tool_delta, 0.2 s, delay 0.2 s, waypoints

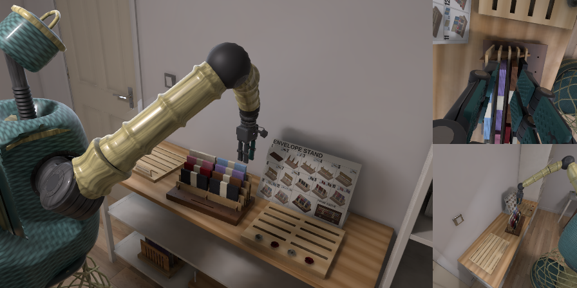R 148 683 1228, 1 100 1, -66 1 -75, 27. Base. Camera 1744, 1 45 89, 100 -3 0

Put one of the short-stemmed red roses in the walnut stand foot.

R554528536500500535505 B500500500
